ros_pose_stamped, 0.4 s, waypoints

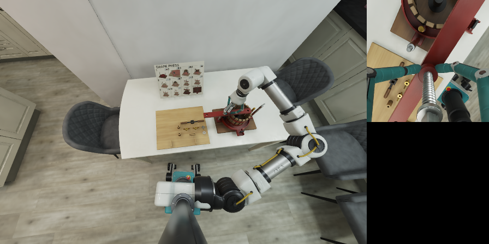R 523 -287 1046, -1 0 -100, -99 -15 1, 27, tips 0 -19 197, 17 10 198, -18 10 198. Base. Camera 130 -8 1771, 39 2 -92, 4 -100 -1
pose: {position: {x: 0.5226, y: -0.2869, z: 1.0459}, orientation: {x: 0.757, y: -0.654, z: -0.005, w: 0.001}}
gripper: {position: 0.0267}
thumb: {thumb_x: 0.0000, thumb_y: -0.0192, thumb_z: 0.1975}
index: {index_x: 0.0166, index_y: 0.0105, index_z: 0.1984}
middle: {middle_x: -0.0175, middle_y: 0.0104, middle_z: 0.1985}
base: {forward: 0.0000, left: 0.0000, turn_left: 0.000}

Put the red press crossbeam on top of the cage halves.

pose: {position: {x: 0.5911, y: -0.4199, z: 1.0598}, orientation: {x: 0.757, y: -0.654, z: -0.003, w: 0.004}}
gripper: {position: 0.0265}
thumb: {thumb_x: 0.0000, thumb_y: 0.0088, thumb_z: 0.1875}
index: {index_x: -0.0215, index_y: -0.0110, index_z: 0.1789}
middle: {middle_x: 0.0225, middle_y: -0.0105, middle_z: 0.1785}
